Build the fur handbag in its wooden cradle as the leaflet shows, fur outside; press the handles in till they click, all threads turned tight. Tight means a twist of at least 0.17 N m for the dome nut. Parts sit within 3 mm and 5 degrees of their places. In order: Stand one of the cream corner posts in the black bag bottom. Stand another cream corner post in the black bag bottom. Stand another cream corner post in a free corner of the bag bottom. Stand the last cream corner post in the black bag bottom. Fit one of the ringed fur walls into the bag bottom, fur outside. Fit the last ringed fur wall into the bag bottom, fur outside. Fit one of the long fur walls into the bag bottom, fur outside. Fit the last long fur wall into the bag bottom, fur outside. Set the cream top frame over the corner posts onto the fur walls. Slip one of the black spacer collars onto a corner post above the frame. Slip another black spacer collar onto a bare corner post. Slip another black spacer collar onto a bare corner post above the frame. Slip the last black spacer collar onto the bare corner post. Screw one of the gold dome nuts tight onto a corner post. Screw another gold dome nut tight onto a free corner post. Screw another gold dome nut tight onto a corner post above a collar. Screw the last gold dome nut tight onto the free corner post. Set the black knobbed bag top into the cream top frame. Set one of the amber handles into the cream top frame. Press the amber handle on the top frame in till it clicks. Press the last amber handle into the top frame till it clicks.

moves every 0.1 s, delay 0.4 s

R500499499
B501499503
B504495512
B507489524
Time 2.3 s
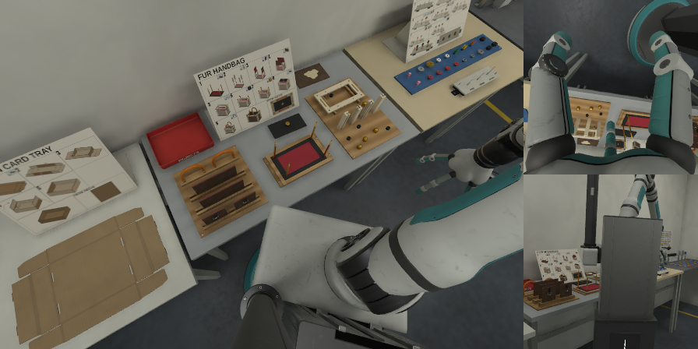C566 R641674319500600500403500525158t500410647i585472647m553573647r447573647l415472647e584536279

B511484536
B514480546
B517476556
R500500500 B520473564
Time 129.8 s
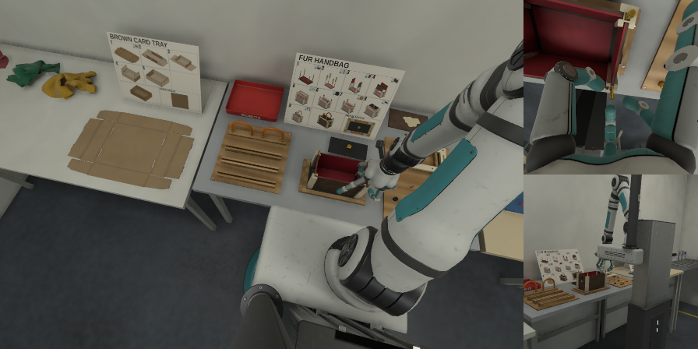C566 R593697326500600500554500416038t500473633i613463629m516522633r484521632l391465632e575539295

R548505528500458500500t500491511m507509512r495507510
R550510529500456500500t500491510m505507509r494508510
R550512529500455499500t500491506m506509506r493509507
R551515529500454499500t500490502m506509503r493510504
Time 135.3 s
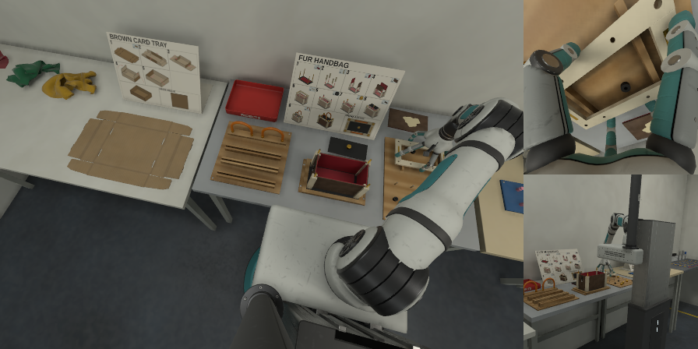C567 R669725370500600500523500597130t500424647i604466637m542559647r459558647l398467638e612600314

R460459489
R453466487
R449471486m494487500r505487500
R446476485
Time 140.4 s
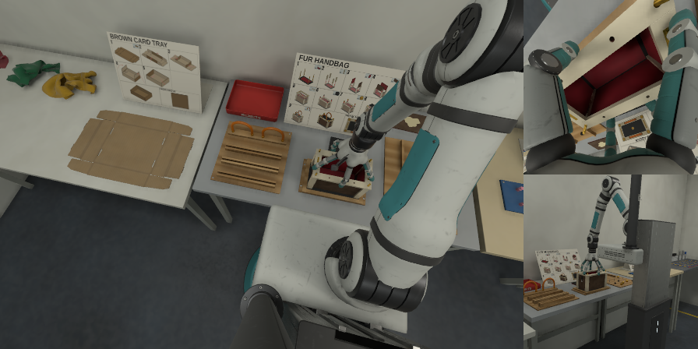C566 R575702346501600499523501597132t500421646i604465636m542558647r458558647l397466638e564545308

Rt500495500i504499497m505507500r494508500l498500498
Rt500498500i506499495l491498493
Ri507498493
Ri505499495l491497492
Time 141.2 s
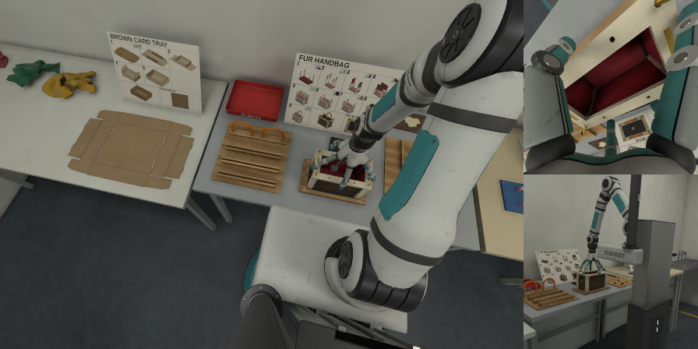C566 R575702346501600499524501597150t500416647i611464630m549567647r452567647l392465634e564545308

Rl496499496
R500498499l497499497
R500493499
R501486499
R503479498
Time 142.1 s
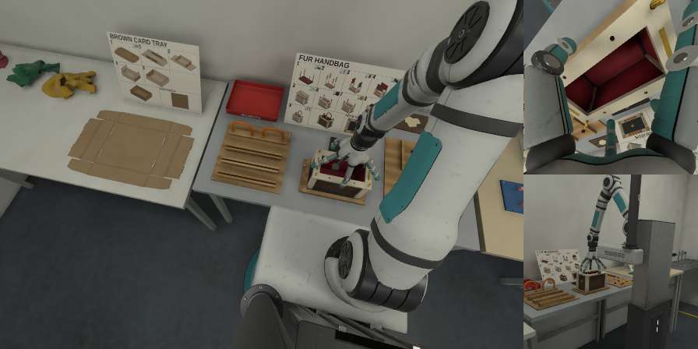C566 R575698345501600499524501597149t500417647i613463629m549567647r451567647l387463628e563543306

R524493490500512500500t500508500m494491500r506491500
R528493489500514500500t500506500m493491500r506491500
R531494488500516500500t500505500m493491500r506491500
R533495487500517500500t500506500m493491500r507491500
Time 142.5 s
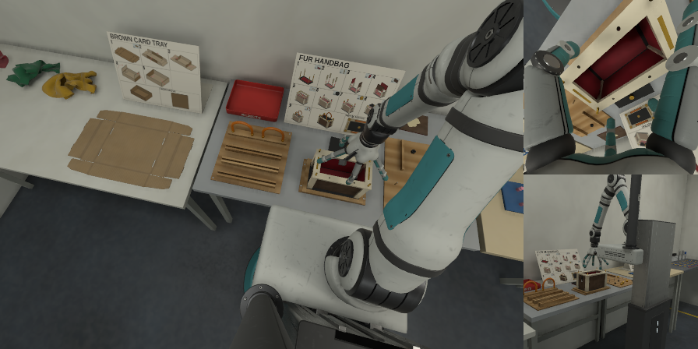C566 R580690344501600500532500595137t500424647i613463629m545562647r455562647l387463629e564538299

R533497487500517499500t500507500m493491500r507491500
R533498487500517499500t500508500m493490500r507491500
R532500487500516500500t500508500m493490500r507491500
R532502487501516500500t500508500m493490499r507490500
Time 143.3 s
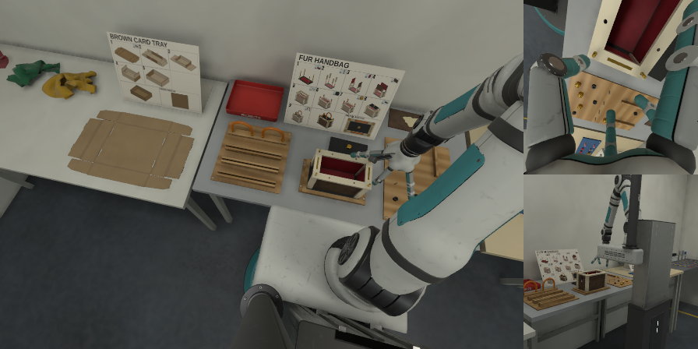C566 R606688334500600500572500569089t500442647i613463629m529540647r470541647l387463629e575537292

R529514489500514499500t500511492m494492495r506492494
R526518490500513499500t500511489m494491498r506491497
R522521491500512500500t500510490m497495500r505492499
R517523493500509500500t500510494m497496500r503495500
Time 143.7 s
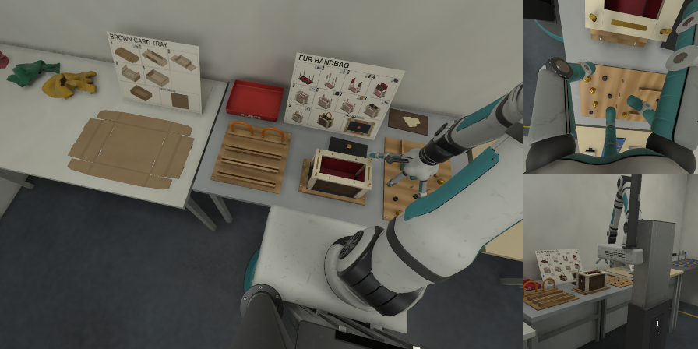C566 R620691329500600500587500549061t500453647i613463629m520527636r479529637l387463629e583540291

R512524494500506499500t500509497r502498500
R506524496501504499500t500508499
R502522498t500506500
R500521499t500497500i499500501m498498499r502498499
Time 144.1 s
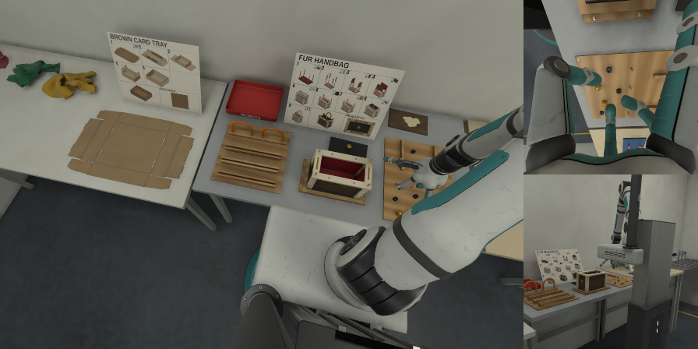C566 R631700325500600500595500531038t500467635i613463629m514519633r486519633l387463629e593547293

R499521499t500502500i499500500m500500499r500499500
R500520499i499500500m500501500
R500518499i501500499m501501500
R499516499
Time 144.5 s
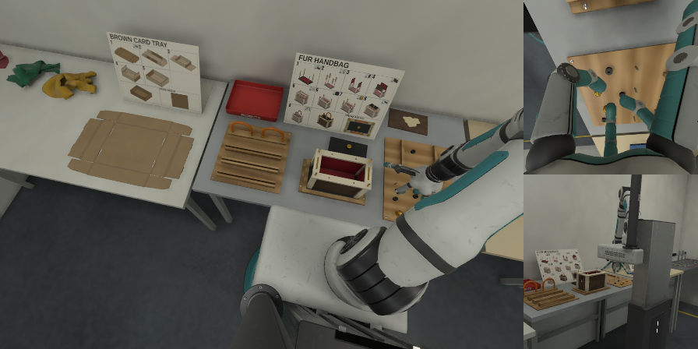C566 R633710323500600500596500527029t500476633i613463629m513518633r487518633l387463629e600554296

R499513499r500501500
R499508499
R499504499
R499502499
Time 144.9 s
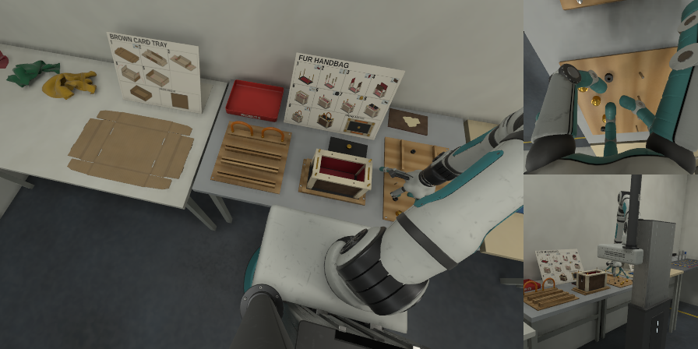C566 R633719323500600500596500527028t500478633i613463629m513518632r487517633l387463629e604561299

hold
hold
hold
hold
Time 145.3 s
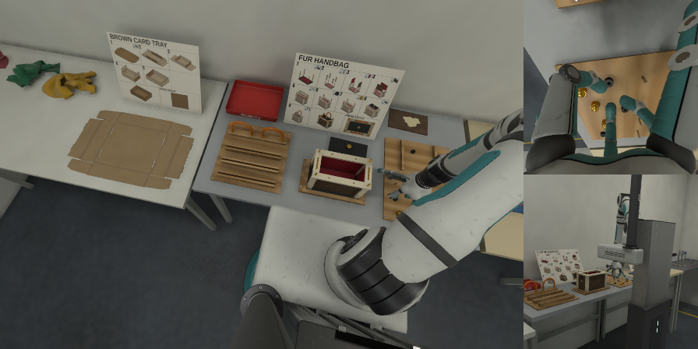C566 R633723323501600500596499527028t500478633i613463629m513518632r487518633l387463629e606564301

hold
R499499499
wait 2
R500504498499501500500
R501511496
R500519496
R500523498
R500519499
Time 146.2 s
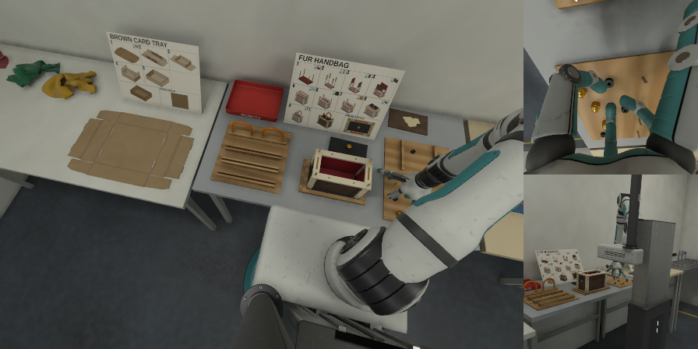C566 R633723323501600500596499527028t500478633i613463629m513518632r487518633l387463629e606564301

R500512499
R500505499
R499501499
hold
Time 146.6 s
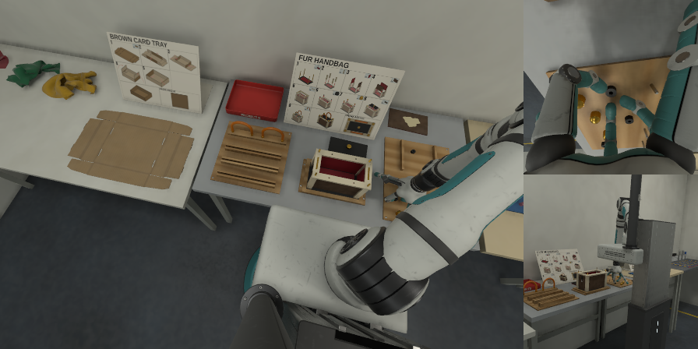C566 R633732322500600499597500526028t500478633i613463629m513518632r487518633l387463629e609571303

Rt500504500m498498501r502497500
Rt500505500m497496501r503496500
Rt500505500m497496500r503496500
Rt500505500m497495500r503495500
R499500499t500505500m497495500r503495500
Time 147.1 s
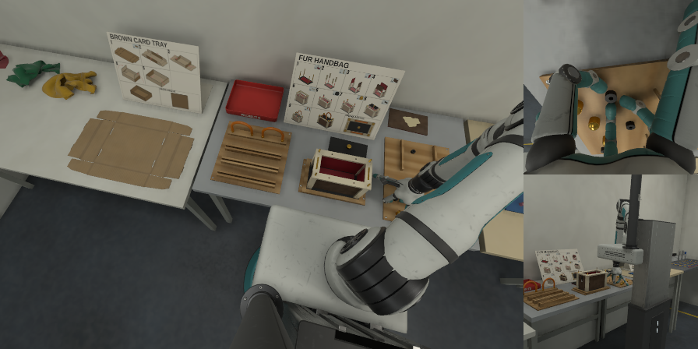C566 R634734322500600500597500526028t500478633i613463629m513518632r487518633l387463629e611574304

Rt500505500m497496500r503495500
Rt500501499m499499499r501499499
Rt500503497i497501503m498498497r502498497l501501501
Rt500503496i494502505m498497496r502497496l505502504
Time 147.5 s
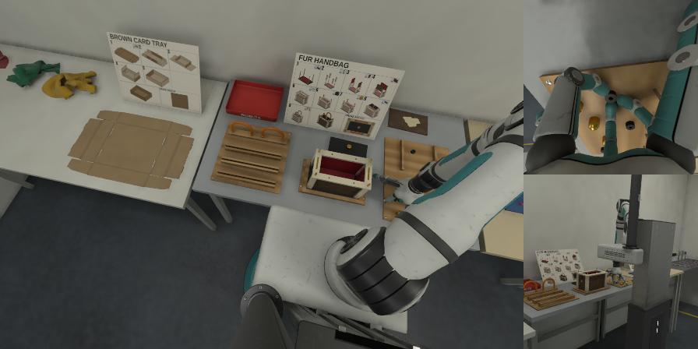C566 R634734322501600500597500526017t500484633i613463629m510514633r490514633l387463629e610574304

Ri494502505l506502505
Rt500503498i494502505m498498498r502498498l506502505
Ri494502505l506502505
Ri494502505l506502505
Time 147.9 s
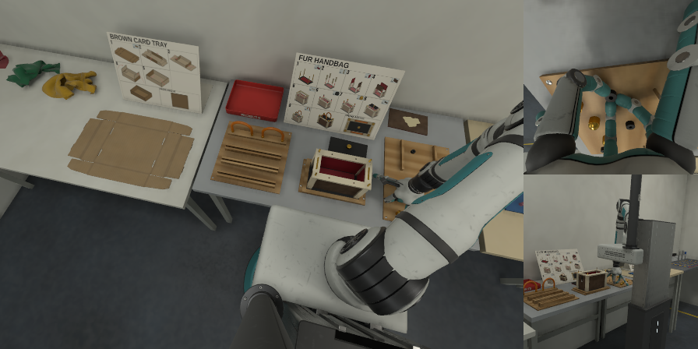C566 R634734322501600500597500526014t500485633i613463629m509512633r491512633l388463630e610574304

Ri494502504l506502504
Ri494502504l506502504
R500496499
R500491499i494502503l505501503
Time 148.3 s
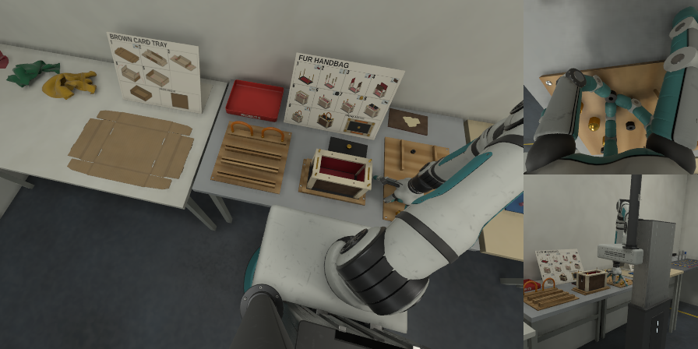C566 R633734322501600500597500526013t500486632i606466635m509512632r492512632l395466635e610574304

R499483499
R499474499
R500467500
R499465499
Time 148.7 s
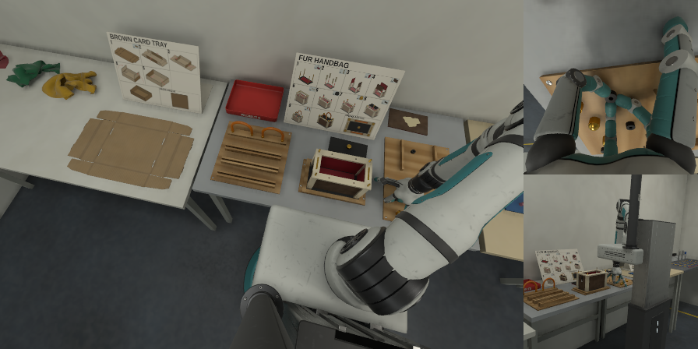C566 R633734322501600500597500526013t500486632i599468640m509512632r492512632l401468640e610574304

R499464500
R498463500
R491459500500499501500
R481455500
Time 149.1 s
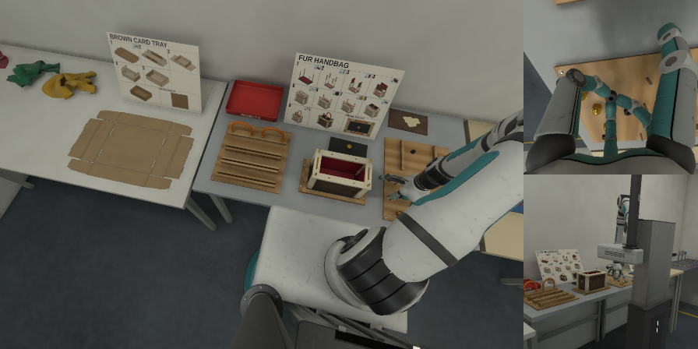C566 R634724322501600500597499526013t500486632i594470642m509512632r492512632l405469642e606565301

R469457501500498500500
R458464502500497500500
R450473502500496501500
R446483503500496501500
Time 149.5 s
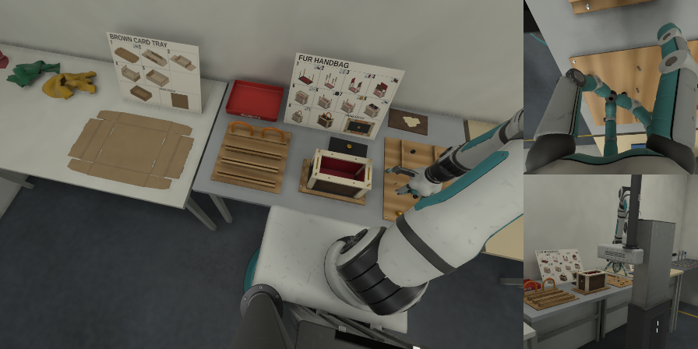C566 R632707323500600500596500527013t500486632i594470642m509512632r492512632l405469642e598552295

R449492502500496501500
R456499502500496501500
R468503501
R481506500500499501500
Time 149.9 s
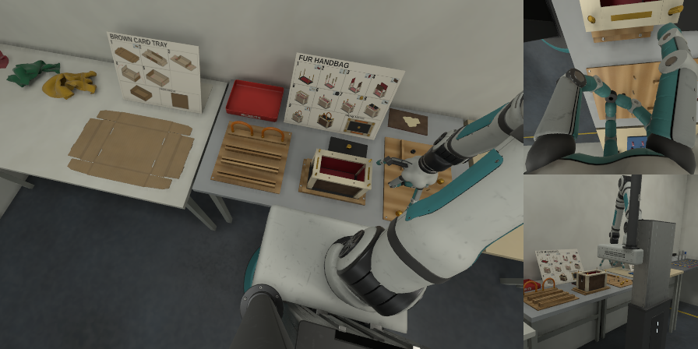C566 R615691324501600500595499531013t500486632i594470642m509512632r492512632l405469642e582539289

R492505500
R497503499
hold
hold
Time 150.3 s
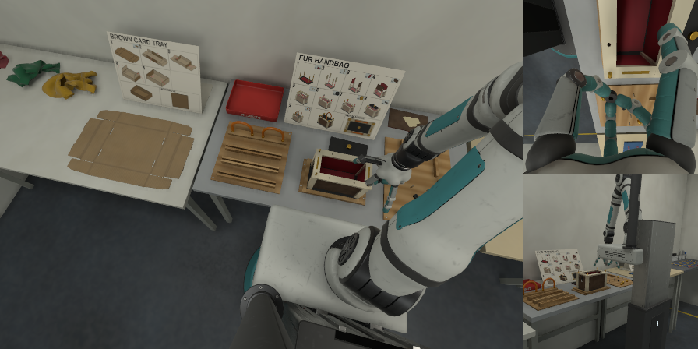C566 R596690325500600500594500535013t500486632i594470642m509512632r492512632l405469642e572535289

R501499499
hold
hold
R501500499
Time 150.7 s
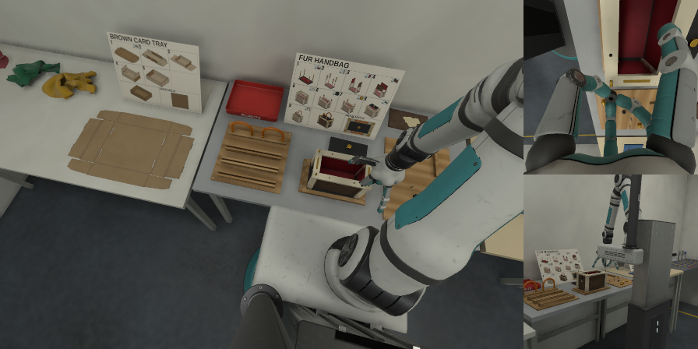C566 R593691325500600500593500536013t500486632i594470642m509512632r492512632l405469642e572536290

hold
R501499499
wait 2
R500505499
R500510499
R500511500
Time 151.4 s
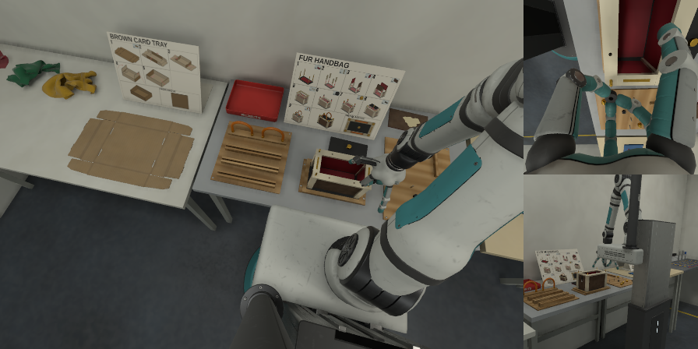C566 R594691326500600500593500536013t500486632i594470642m509512632r492512632l405469642e572536290

R501509500
R501507499
R500506498
R500506499
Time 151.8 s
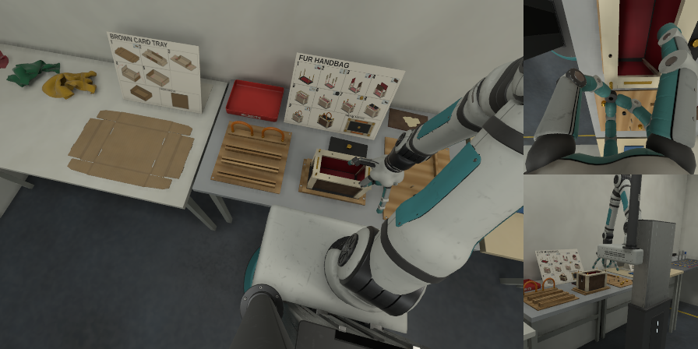C566 R594694326500600500593501536013t500486632i594470642m509512632r492512632l405469642e573537292

R500505499
R500503499
hold
hold
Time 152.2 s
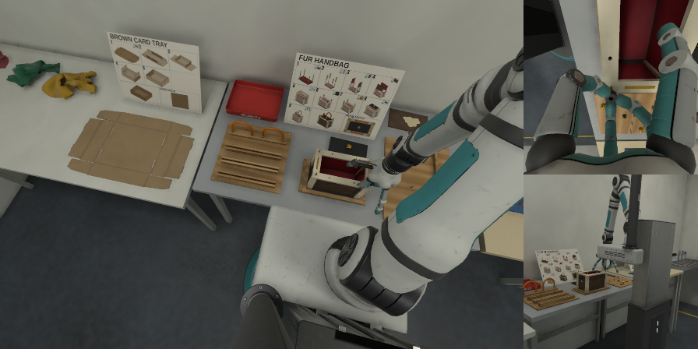C566 R594698326499600500593501536013t500486632i594470642m509512632r492512632l405469642e575539295

hold
hold
R500502499
R500505499
R500506499
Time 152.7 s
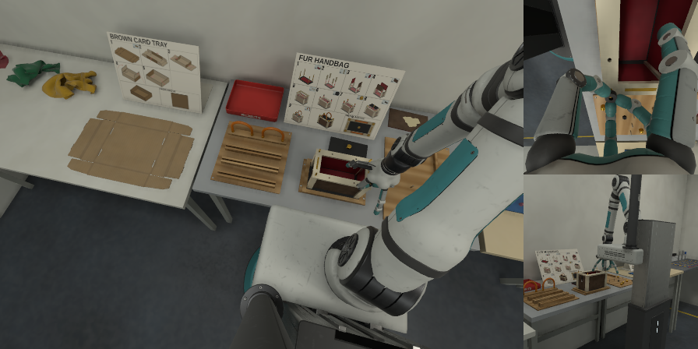C566 R594699326500600500593500536013t500486632i594470642m509512632r492512632l405469642e576541297

R501506498
Ri499500501m498499499r501497499l501501500
Rm499499499r501498499
R500499499t500501500i499500500m499500500r500499500l499500500
Rt500499500i500500499m501500500r500501500l499499500
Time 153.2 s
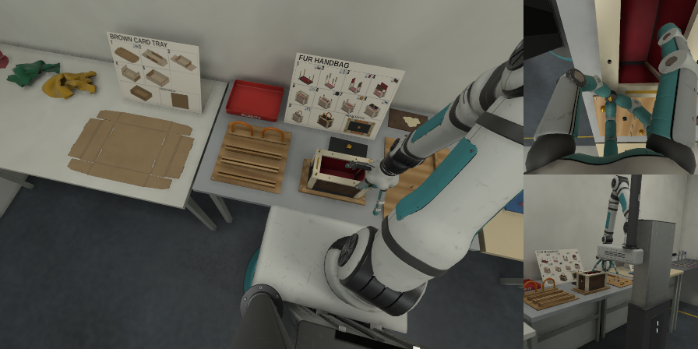C566 R594701326500600500593501536013t500486632i594470642m509512632r492512632l405469642e577542298

Ri501500499
Rt500499499m501501499r500501499
Rt500499499r499501499
Rt500497500m502503500r498503500
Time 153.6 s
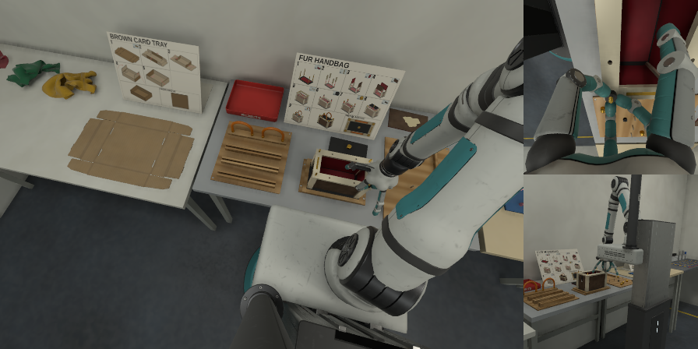C566 R594702325500600500593500536014t500486633i593470643m509512632r491512633l406469642e578542299

Rt500494500i506498497m503505500r497505500l494498496
Ri509497494r497504500l489497493
Ri511496493l489497492
Ri510497493l490497492
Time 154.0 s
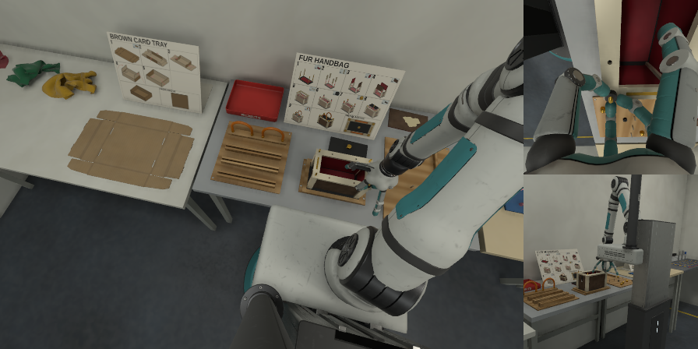C566 R594702326500600500593500536016t500484632i594470642m510513632r491513632l405469643e578542299

Ri507498495l496499496
Ri507498495
Ri505498496l496499496
Ri504499497
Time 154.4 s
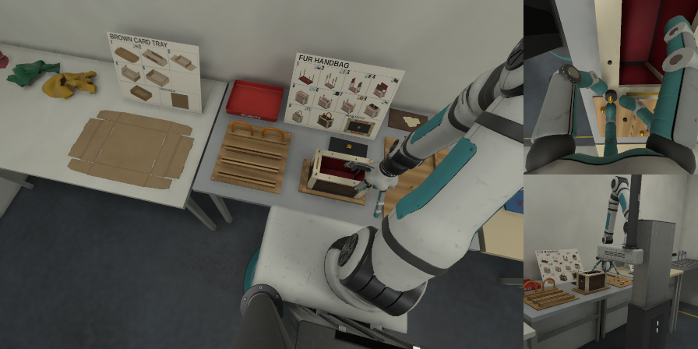C566 R594702326500600500593500536027t500478632i602467637m513517632r488517632l395466636e578542299

hold
hold
hold
R499500499
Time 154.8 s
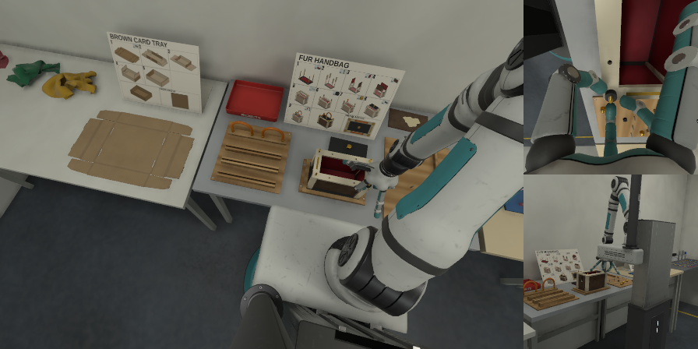C566 R594702326500600500593500536028t500478632i612464630m513518632r487518632l395466636e578542299

hold
R500499498
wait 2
R500493499
R500486499
